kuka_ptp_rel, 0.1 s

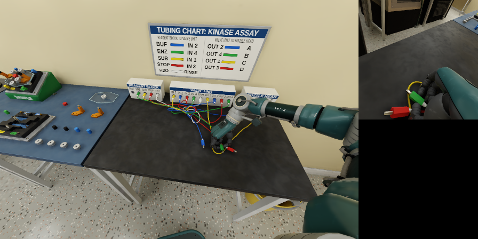R joints 93 68 -114 94 -51 72 108, 409 -271 -3, -30 -7 -95, -2 100 -6, 5, tips 18 31 106, 18 59 108, 6 43 74, -10 40 66, -21 40 59. Torso joints 653. Base. Head -12 46. Camera 131 -21 525, 68 -14 -72, -20 -98 0

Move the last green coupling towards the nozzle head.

GRIP(4.2)
SET_index({index_x -0.6, index_y -1.5, index_z -0.9})
